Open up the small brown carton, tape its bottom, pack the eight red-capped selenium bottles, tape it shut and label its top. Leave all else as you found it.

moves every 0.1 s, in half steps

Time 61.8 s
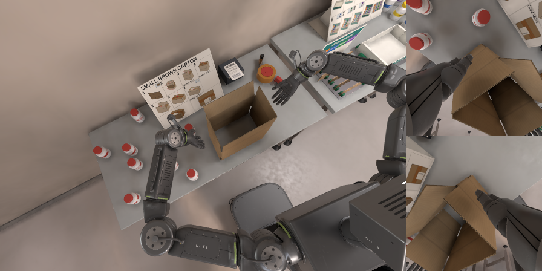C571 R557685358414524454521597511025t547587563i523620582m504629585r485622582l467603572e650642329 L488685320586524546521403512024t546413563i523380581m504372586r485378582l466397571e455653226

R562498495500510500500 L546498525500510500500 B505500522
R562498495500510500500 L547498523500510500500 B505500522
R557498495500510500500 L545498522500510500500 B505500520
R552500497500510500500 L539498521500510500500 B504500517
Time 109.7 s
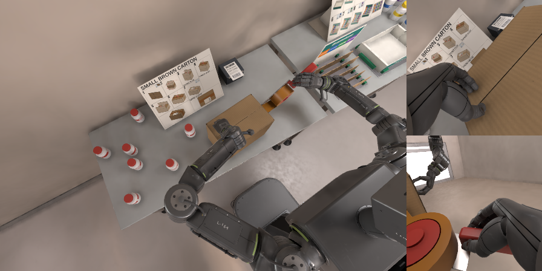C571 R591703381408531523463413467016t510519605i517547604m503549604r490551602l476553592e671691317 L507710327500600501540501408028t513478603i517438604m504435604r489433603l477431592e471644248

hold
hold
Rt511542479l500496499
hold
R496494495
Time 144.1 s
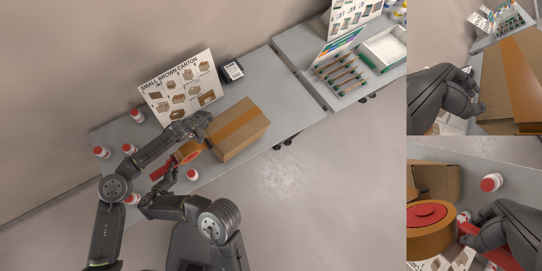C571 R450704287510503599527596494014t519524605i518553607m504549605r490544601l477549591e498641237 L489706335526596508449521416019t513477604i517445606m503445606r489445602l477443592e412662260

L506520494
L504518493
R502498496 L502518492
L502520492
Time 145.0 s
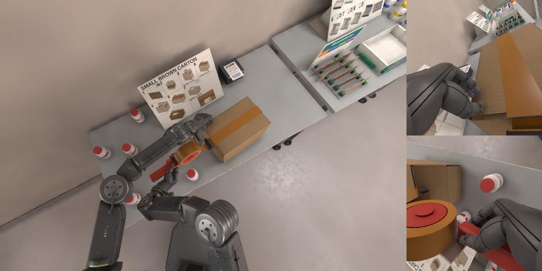C571 R450705287510503599528596494014t519524605i518553607m504549605r490544601l477549591e497641237 L489709334526596509449521416014t512472603i517445606m503445606r489445602l477443592e412664260

Lt501508503
hold
Lt502509503
R504500502 L504518500t502510502
R505500503 Lt502511502
Lt502512502
hold
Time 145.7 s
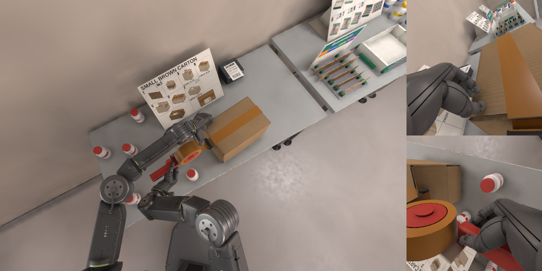C571 R450705287510503599528596494014t519524605i518553607m504549605r490544601l477549591e497641237 L489709334526596509449521416015t512473604i517445606m503445606r489445602l477443592e413664260

Lt502512502
Lt502513502
hold
Lt502514502
R505496503
R511494506500500500500 Lt502514502
R515492510499500502500e522504505 Lt502515502
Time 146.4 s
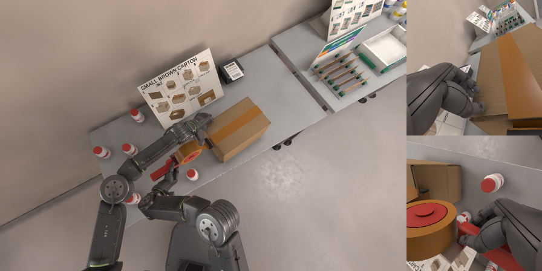C571 R451705287510503599528596494014t519524605i518553607m504549605r490544601l477549591e498641237 L489709334526596509449521416016t513474604i517445606m503445606r489445602l477443592e413664260

R517494511
R515498510
R516500509 Lt502516501
R514502508
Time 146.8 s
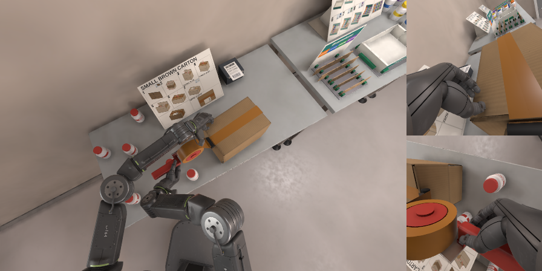C571 R453704289510504599526596493014t519524605i518553607m504549605r490544601l477549591e501642238 L489709334526596509449521416017t513475604i517445606m503445606r489445602l477443592e413664260

R516502509i498473487m500491496e515510506
R516500509 Lt500516502
hold
Lt499517503
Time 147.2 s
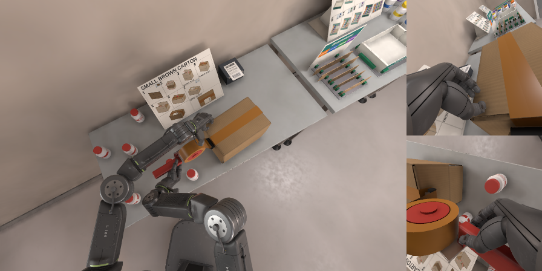C571 R454705290510504599526596493014t520524605i517553606m504548605r490542600l477549591e503643238 L489709334526596509450521416017t514475603i517445606m503445606r489445602l477443592e413664260

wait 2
Lt499518502
hold
R502500501 Lt498518502
R494500494t490540478r500498499
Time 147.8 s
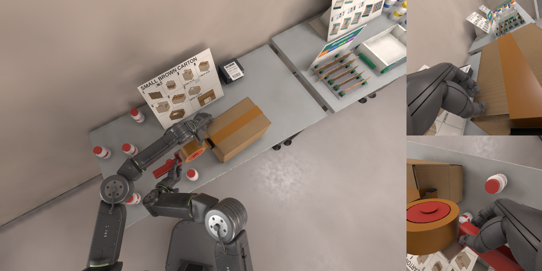C571 R454705290510505599526596493014t520524605i517553606m504548605r490542600l477549591e503643238 L489709334526596509450521416017t514475604i517445606m503445606r489445602l477443592e413664260

R486500488e476494494
R477500483e466492491 Lt498518501
R477498483e466490491
Re476494494 Lt499518501
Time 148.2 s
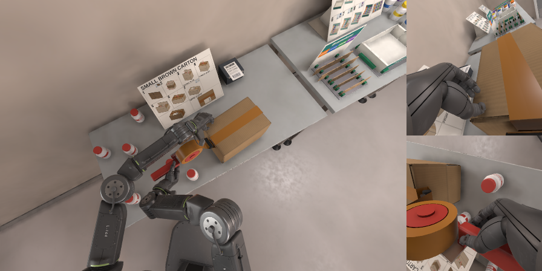C571 R451705288510504599526596493015t519524605i517553606m504549605r490544601l477549591e500642238 L490709334526596509449521416018t513476604i517445606m503445606r489445602l477443592e413664260

R492498493
hold
hold
Lt499517502
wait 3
R500498500
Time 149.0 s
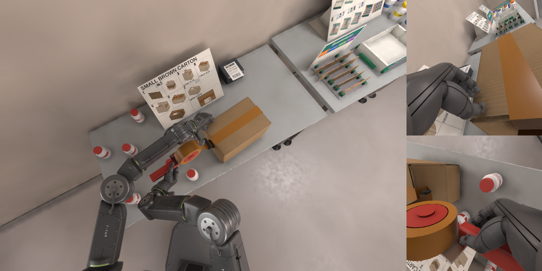C571 R450705287510504599526596493015t518524605i517553606m504549605r490544601l477549591e498642237 L490709334526596509449521416018t513476604i517445606m503445606r489445602l477443592e413664260

hold
hold
R501498498
Lt498517502
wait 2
R509514505504504497500
R516528509506506494500
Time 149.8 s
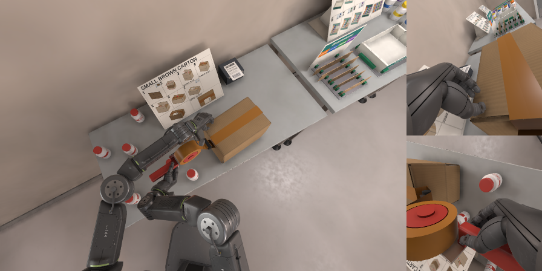C571 R450705287510504599526596494015t518524605i517553606m504549605r490544601l477549591e498642237 L490708334526596509449521416018t513476604i517445606m503445606r489445602l477443592e413664260

R518530512
R518522512
R518512510
R516506509
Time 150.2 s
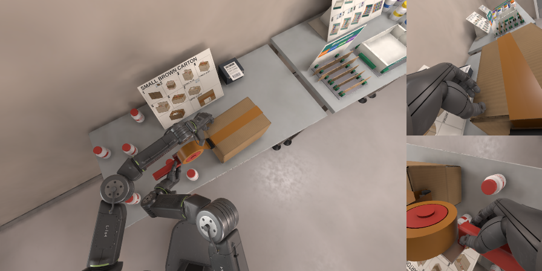C571 R452709289513502599528596495015t518524605i517553606m504549605r490544601l477549591e497645238 L490708334526596509449521416018t513476604i517445606m503445606r489445602l477443592e413664260

R516502509
R517500511
hold
R514500508
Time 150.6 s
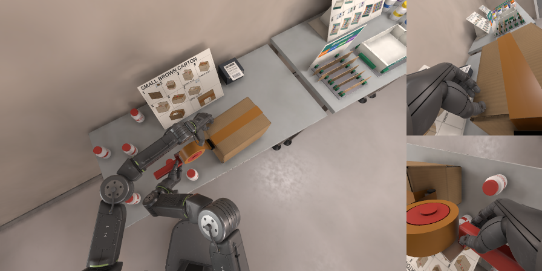C571 R454710289512502599528596494015t519524605i517553606m504549605r490543600l477549591e499645238 L489709334526596509450521416017t514475604i517445606m503445606r489445602l477443592e413664260

Lt497518501
hold
hold
hold
R498498499
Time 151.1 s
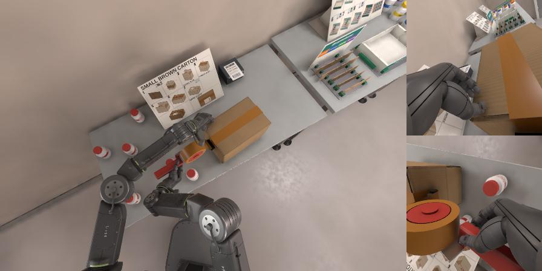C571 R454710290512503599527596494015t519524605i517553606m504549605r490542600l477549591e499645238 L489709334526596509450521416017t513475603i517445606m503445606r489445602l477443592e413664260

R490498492
R480498487e473498492 Lt497518502
R476498482e465496490 L499512497t497521502i500496500m500496500r500496500l500496500
R481498485504500497500e474492490 L489482499t497528500i500490500m500490500r500491500l500491500
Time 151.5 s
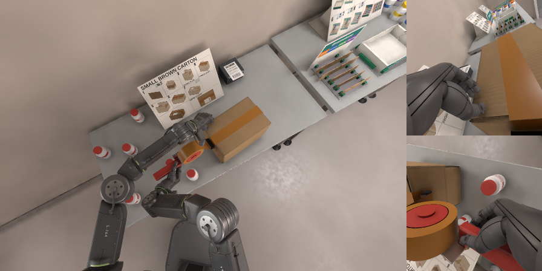C571 R452710288513502599528596494015t518524605i517553606m504549605r490544601l477549591e496645238 L490709334526596509449521416019t512476604i517445606m503445606r489444602l477442592e413664260

L478444502t498534498i500487500m500487500r500489500l500487500
L469410506t499532496r500490500
L463384505t501509498i500494499m500494499r500493500
L439390492t502494501i500492499m500492499r500491500l500493499e447446492
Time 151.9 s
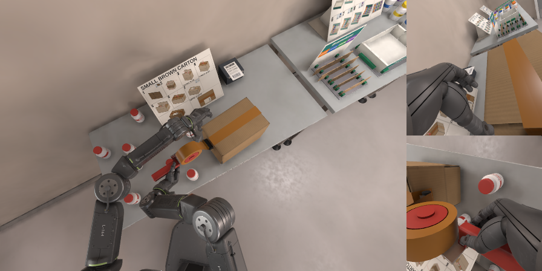C571 R451710288513502599528596495015t518524605i517553606m504549605r490545601l477549591e494644237 L486699336526596508450521416065t510509602i517432606m503432605r489432602l477429592e409659259

L411410479t502494503i500487500m500487500r500487500l500489497
L387428473t501499501i500487500m500487500r500488500l500489497
L376438469t501501501r500492500
L372442467
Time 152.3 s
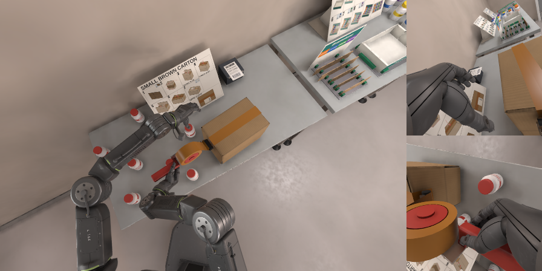C571 R450710287513502599528596495015t518524605i517553606m504549605r490545601l477549591e494644237 L471686334526596509450522416073t512504604i517418605m503418605r489418602l477418589e395652257

L373442465499500502500
L373442465e399484459
L373442465e408486456
L372442467e412490452
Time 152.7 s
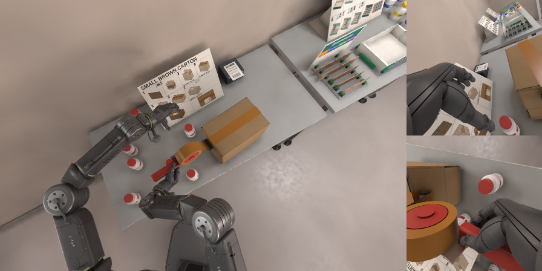C571 R450710287513502599528596495015t518524605i517553606m504549605r490545601l477549591e494644237 L451678329525596510450522416074t513504605i517417605m503417605r489417602l477418589e378649251

L372442467e418496450
L372442467e423500449
L372442467e431500451
L373442465e436500449
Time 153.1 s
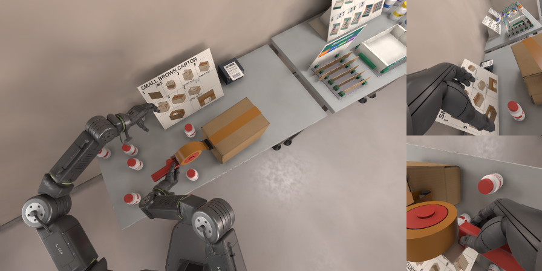C571 R450710287513502599528596495015t518524605i517553606m504549605r490545601l477549591e494644237 L434670326525596509450521416074t513504605i517417605m503417605r489417602l477418589e365648243

L379446468
L411458474
L448476483
hold
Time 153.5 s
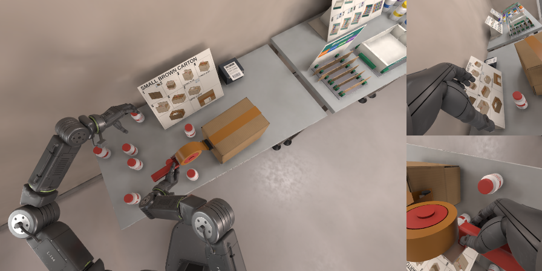C571 R450710287513502599528596495015t518524605i517553606m504549605r490545601l477549591e495644237 L416662322525596509450521416074t513504605i517417605m503417605r489417602l477418589e358649237

L496494495
hold
hold
L500498496
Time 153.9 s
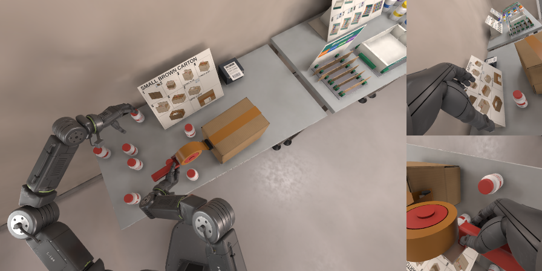C571 R451710287513502599528596495015t518524605i517553606m504549605r490545601l477549591e495644237 L415662322525596509450521416074t513504605i517417605m503417605r489417602l477418589e357649237

hold
R500496496
hold
hold
R504484497496500507500e522500505
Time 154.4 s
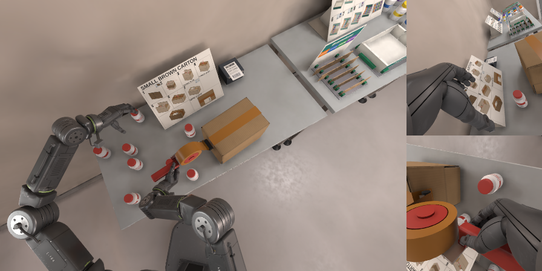C571 R450710287513502599528596495015t518524605i517553606m504549605r490545601l477549591e494644237 L415662322525596509450521416074t513504605i517417605m503417605r489417602l477418589e357649237

R505474498491500513500e544502511
R509466500487500520500e565504515
R512462502485500524500e574508515
R519454508483500527500e584510514
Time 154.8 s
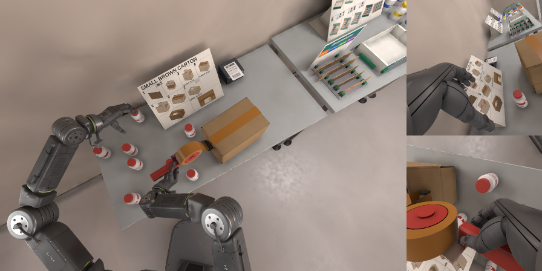C571 R451706287512509599519597489015t518524605i517553607m504549605r490545601l477549591e502644239 L415662322525596509450521416074t513504605i517417605m503417605r489417602l477418589e357649237

R525448513481500531500e587504508
R529444518478500531500e583484498
R532440520477500533500e575466488
R532438520477500533500e570454481
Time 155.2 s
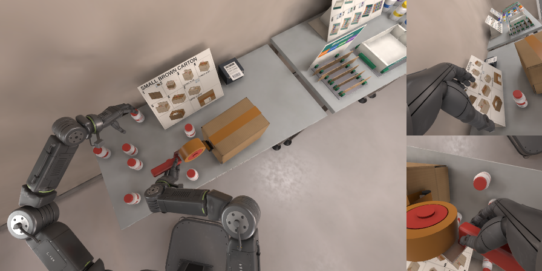C571 R454700290510521597505598479015t518524605i517553607m504549605r490545601l477549591e515643239 L415662322525596509450521416074t513504605i517417605m503417605r489417602l477418589e357649237

R532438517477500533500e567454477
R532438517479500534500e566468479
R530438516479500534500e564484483
R517432507477500533500e552492488
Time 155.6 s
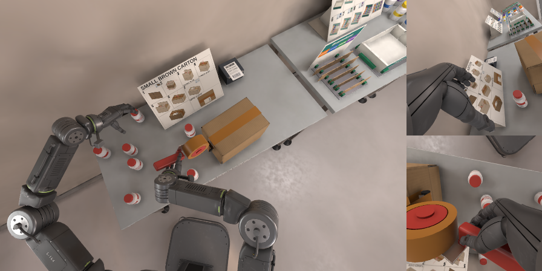C571 R459691293504536593485593465015t518524605i517553607m504549605r490545601l477549591e526637236 L415662322525596509450521416074t513504605i517417605m503417605r489417602l477418589e357649237

R500424496477500533500e537494491
R485418485478500531500e523492492
R479414480479500530500e515492493
R495408472483500527500e523486487
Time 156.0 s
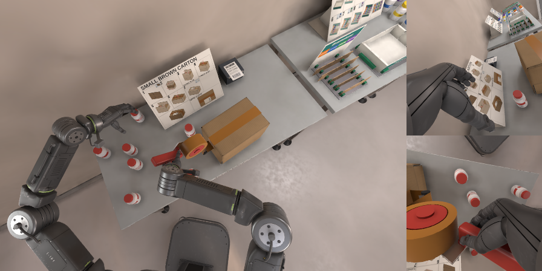C571 R458680292497547588469583454015t518524605i517553607m505550605r490545601l477549591e531636234 L415662322525596509450521416074t513504605i517417605m503417605r489417602l477418589e357649237

R512404466485500524500e534478480
R528400461487500520500e541468470
R537400457489500517500t491539479m500489495e542456461
R540398456489500517500e540450456
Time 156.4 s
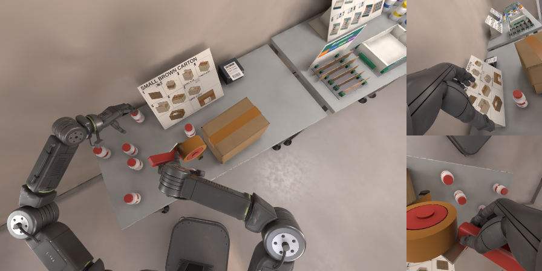C571 R460666287491553584459575448015t518524605i517553606m505550606r490545601l477549591e537632230 L415662322525596509450521416074t513504605i517417605m503417605r489417602l477418589e357649237

R536402458490500515500e535450453
R527426467492500511500e524464465
Re511478479
hold
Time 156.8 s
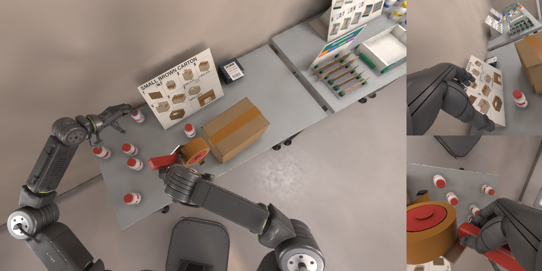C571 R464654281486557581454569444015t517523605i518553606m505550606r490545602l477549591e541626224 L415662321525596509450521416074t513504605i517417605m503417605r489417602l477418589e357649237

hold
hold
hold
hold
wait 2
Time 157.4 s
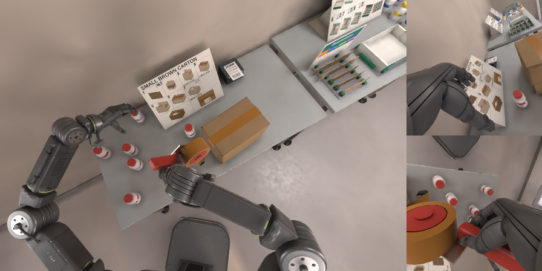C571 R464653281486557581453568444015t517523605i518553606m505550606r490545602l477549591e541625223 L415662322525596509450521416074t513504605i517417605m503417605r489417602l477418589e357649237

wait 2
R547504489497508519500 L502502480503500499500t500506498i500494499m500494500r500494500l500495497
R591510484492516539500 L499508465506502501500m500493500l500494497
R631514478488522555500 L498512449508504502500i500495499r500494500
R648516476486524563500 L499514443508504502500
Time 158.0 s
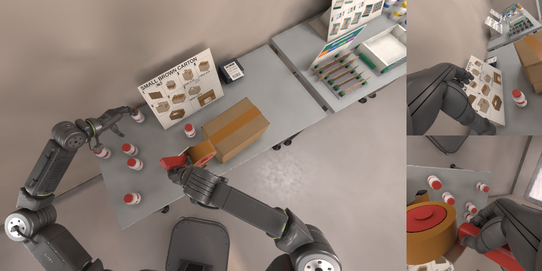C571 R473655280483557580441559445015t517523605i518552606m505550606r490546602l477549591e554631220 L414663318525596511449523417080t513509603i518411604m503411605r489411602l477414587e354650234

R652518476485526565500 L496514441508504502500t500501500
R650518475485526565500i498474488r501494497 L490516442508504502500
R648520476485526565500 L490518442508504502500
R648520476484526567500e599598381 L490518442508504502500
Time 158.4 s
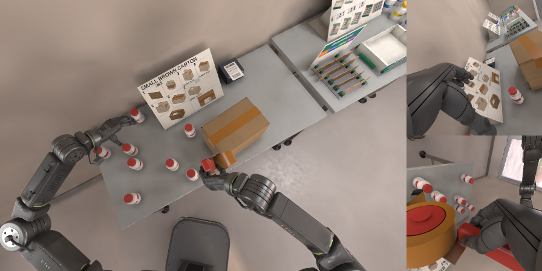C571 R495658276473555579418530451015t516523605i518552606m505550606r490547602l477549591e575646205 L414666310524596515447526419080t513510603i518411604m503410605r489410602l477412586e348653228

R650520475484526567500i498476489e580590378 L493518442507504504500
R652518476484526567500e564578375 L493516442507504504500
R652520476484528567500 L493516442508504502500
R649520477484528567500 L492518443508506502500
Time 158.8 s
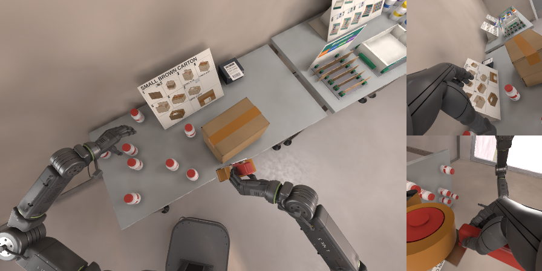C571 R515660273466551579408499460016t513522605i517551606m505550606r490548602l477549591e587659186 L413668303523596518446528421080t513510603i518411604m503410605r489410602l477412586e343656221

R649520477484528567500 L492518443508506502500
R648518476484526567500 L492518443508506502500
R649520477484526567500r501490496l495500500 L492518443508504502500
R649520477484526567500 L492516443508504502500
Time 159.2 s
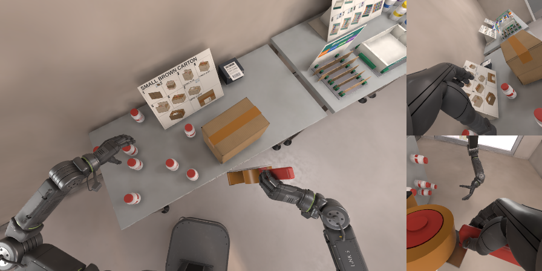C571 R537664269460545580410464475016t512522605i517550606m505550606r490549603l477549591e590666169 L411671295522595522443531424080t513510603i518411604m503410605r489410602l477412586e339660214

R649520477484528567500 L492518443508504502500
R640518476486526563500t497541479i499479490r502489495l500497500 L491516445507504504500
R605512482490520547500 L493512459
Ri499481491l502496500
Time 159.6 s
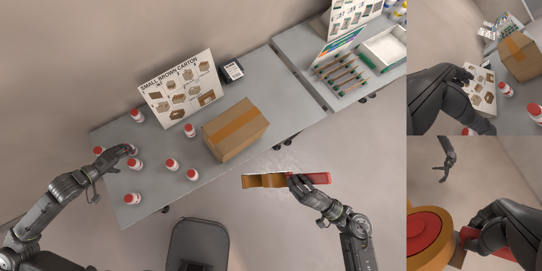C571 R559667266456537582425434490016t509520605i519548605m505549606r490549603l473550592e589667160 L410674287521594526441534426080t513510603i518411604m503410605r489410602l477412586e336663207

Ri497484493m499490495l503494499 L497502489500502500500
hold
R501496498i500483492r500490495
Ri502481490
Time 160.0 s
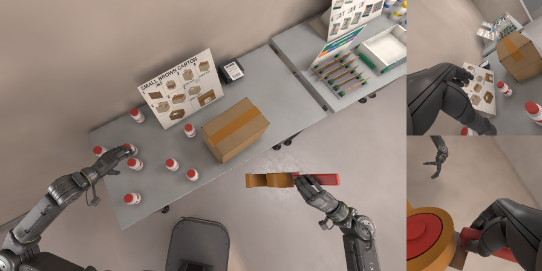C571 R564668265456535583431428494016t507519605i515547605m504548605r490549602l473549592e589667159 L410674285521594526440534427080t513510603i518411604m503410605r489410602l477412586e336663206

hold
Rt502544479i498485493l504494498
R496496498499500502500t503545479i498487494l504493498 L496500498
hold
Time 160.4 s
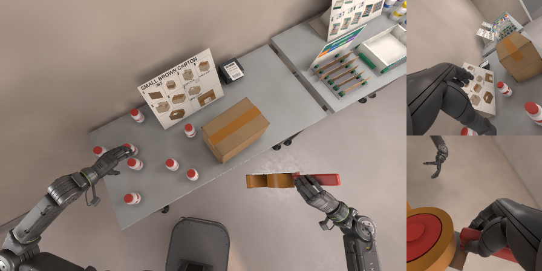C571 R564667265457535583431428494016t507519605i516547605m504548605r489548602l474549592e589667159 L410674285521594526440534427080t513510603i518411604m503410605r489410602l477412586e335663206

R494496499t504544479i500484492l505495499
Rt504545479i497487494
hold
Rt505545479i495488495l504494498
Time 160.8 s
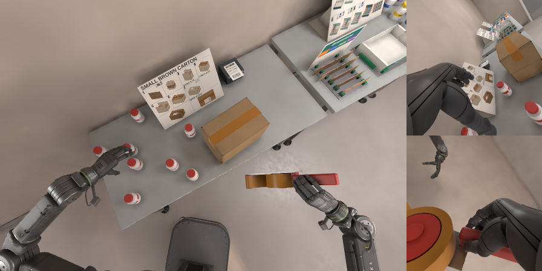C571 R564667265456535583431428494016t508519605i520546605m504548605r490548602l475549593e589667159 L410674285521594526440534427080t513510603i518411604m503410605r489410602l477412586e335663206

Ri497486494
Rt505544479i498485493
Rt505544479i498483492l503496499
hold
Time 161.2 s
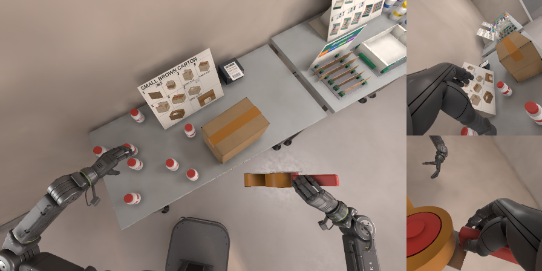C571 R564667265456535583431428494016t510519605i522547605m504548605r490548602l477548592e589667159 L410674285521594526440534427080t513510603i518411604m503410605r489410602l477412586e335663206

R499488497t505544479i494485493r501491495l503496498e500492500 L498490499e500490500
R499474497e500478500 L498476499e500474500
R499454497e500460500 L498456499e500458500
R497436496t505544479i502481491m500490495r501493497l501500500e500448500 L497438496e501446503
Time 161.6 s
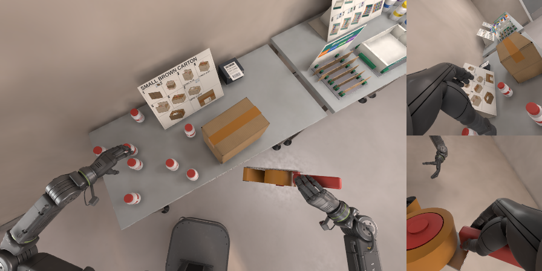C571 R564665265456535583431428494016t511520605i513548605m503548605r490547600l478546591e589665159 L410672285522594526440534427080t513510603i518411604m503410605r489410602l477412586e335660206

R498428495e500442500 L497432496e501440503
R498430495e500442500 L497432496e501440503
R499436497e500442500 L499438497e501442503
R499440497t505544479i498483492l499499499e499442502 L499442497e500442500
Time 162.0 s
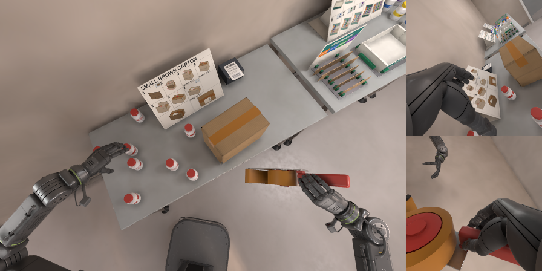C571 R564654265456535583431428494016t511520605i519548606m503548605r490548601l478548592e589656159 L410662285521594526440534427080t513510603i518411604m503410605r489410602l477412586e336651206

R498444499e499442502 L499446497e500442500
R499454497e500446500 L497456496e499446497
R497470496t506543479i501480491l499500500 L497472496
hold
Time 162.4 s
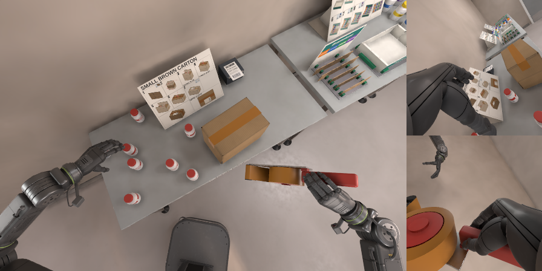C571 R564648265456535583431428494016t511521605i514549606m502548605r490547601l477547591e589648159 L410655285521594526440534427080t513510603i518411604m503410605r489410602l477412586e335643206

hold
Ri498481491l500499500
hold
hold
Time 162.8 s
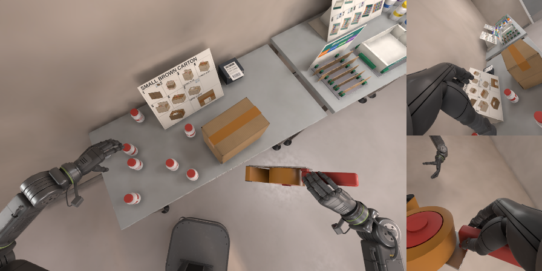C571 R564647265456535583431428494016t512520605i517549606m502548605r490547601l477547591e589647159 L410654285521594526440534427080t513510603i518411604m503410605r489410602l477412586e335643206

hold
Rm502489494l496500500
B500498501
Ri500480491l501499500 B502492506
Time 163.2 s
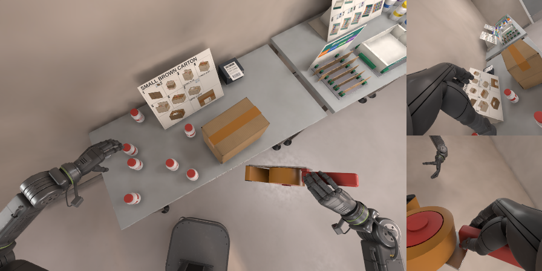C571 R564647265456535583431428494016t512520605i516549606m504548605r490547601l474547591e590647159 L410654285521594526441534427080t513510603i518411604m503410605r489410602l477412586e336643206

B505482513
Rt505543478i499481491m500490494l499499500 B508471520
R510502499501500503500 B510460526
Ri496482492l497499500 B512452532
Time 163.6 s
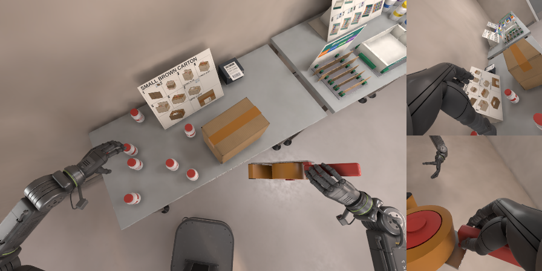C571 R568647272452535581431428491016t513520605i521548606m505548605r490547601l474547592e600647167 L413654283520594527444534424080t513510603i518411604m503410605r489410602l477412586e344642201

B514445537
R502496496t505544478m499490495r501492496l500497500 B516440540
B518436543
B518434545
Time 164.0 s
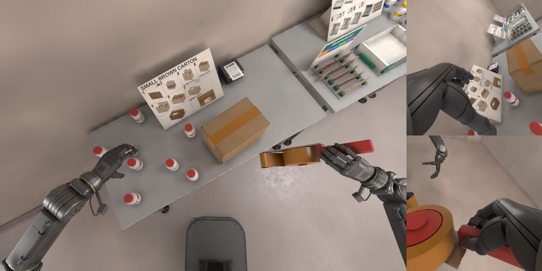C571 R580647286443535575433428483016t514520605i520549606m504548605r490547601l473546592e623647186 L425654280517594530453534418080t513510603i518411604m503410605r489410602l477412586e365643191

B518434545
Ri496481491r500493497 B518436543
B517440540
B515445537
